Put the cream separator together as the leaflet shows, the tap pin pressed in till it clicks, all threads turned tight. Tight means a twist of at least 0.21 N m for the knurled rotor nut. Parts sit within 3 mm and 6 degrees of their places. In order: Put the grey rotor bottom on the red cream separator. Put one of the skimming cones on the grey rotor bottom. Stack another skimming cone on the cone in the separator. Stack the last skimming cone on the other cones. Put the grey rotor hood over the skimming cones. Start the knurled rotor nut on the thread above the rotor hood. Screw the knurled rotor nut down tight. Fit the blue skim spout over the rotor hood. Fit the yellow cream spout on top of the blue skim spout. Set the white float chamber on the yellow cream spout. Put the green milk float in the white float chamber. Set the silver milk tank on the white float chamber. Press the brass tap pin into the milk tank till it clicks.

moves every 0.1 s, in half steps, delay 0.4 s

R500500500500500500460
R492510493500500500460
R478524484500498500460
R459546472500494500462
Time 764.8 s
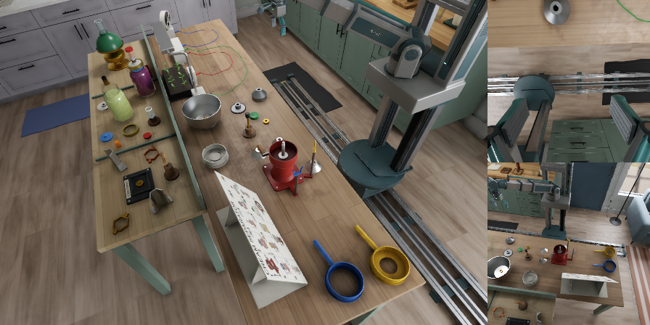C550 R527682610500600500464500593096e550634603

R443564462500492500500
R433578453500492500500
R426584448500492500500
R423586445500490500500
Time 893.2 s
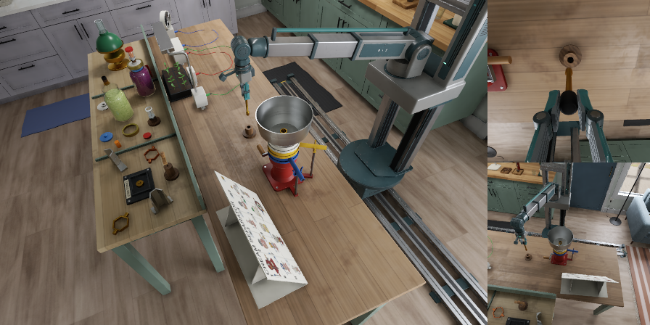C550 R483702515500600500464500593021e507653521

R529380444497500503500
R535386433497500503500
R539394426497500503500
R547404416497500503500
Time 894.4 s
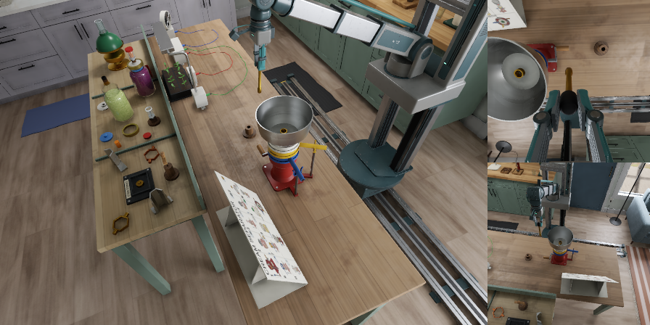C550 R502645480493600495464502593021e525602494

R552562407504500495500
R538596435506500489500
R525610458506500487500
R514602477506500489500
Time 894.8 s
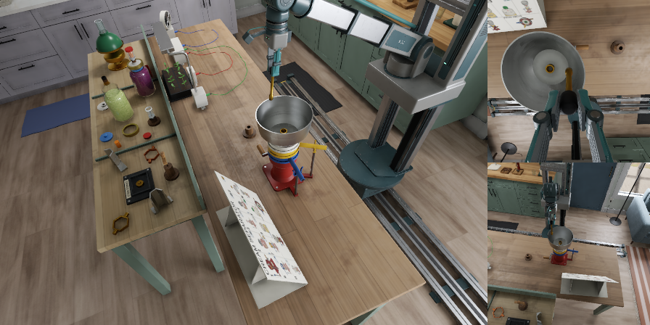C550 R513641459491599494464502593021e535596477

R506580489505500491500
R503548497
hold
hold
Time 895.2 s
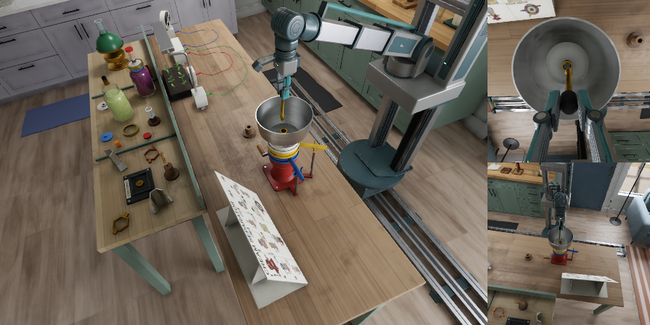C550 R520657448497600498464501593021e540608463

hold
hold
R498508499
R498518499
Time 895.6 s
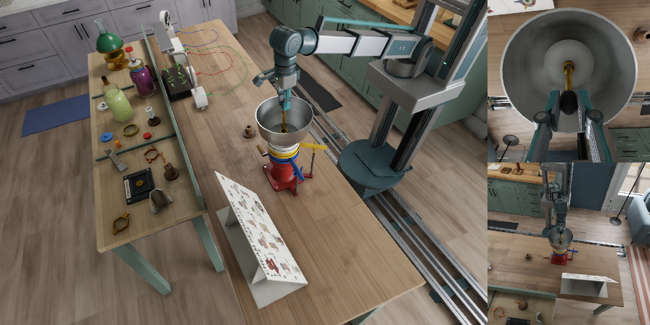C550 R520665447500600500464500593021e539618461

R500522500
R500520500
R500516500
R500516500
R500516500
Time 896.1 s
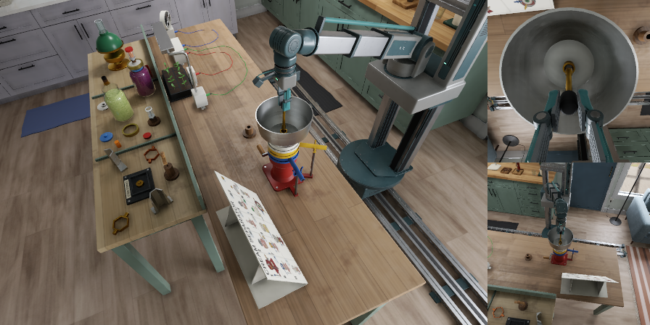C550 R520666447500600500464500593021e539619461

R500518500502500501500
R500520500
R500520500
R500522500
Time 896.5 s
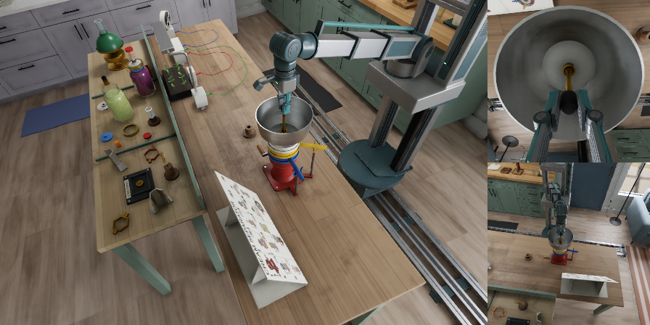C550 R520670447500600500464500593021e539622461

R498526499
R498524499
hold
hold
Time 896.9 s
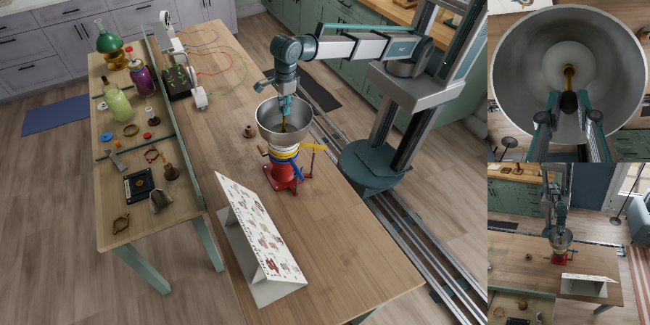C550 R520671447499600500464500593021e539624461

R500510500
R500502500500500500519
R500500500
hold
hold
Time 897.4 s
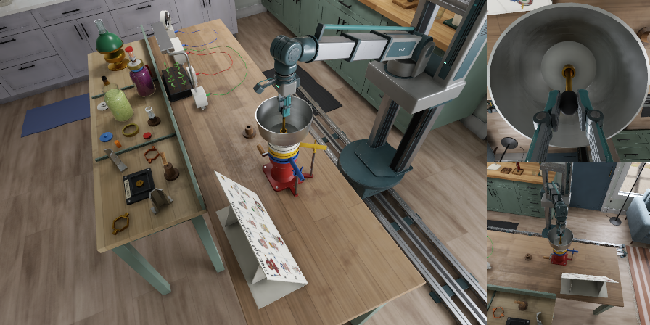C550 R520672447499600500464500593021e539625461

hold
R498500499
hold
hold
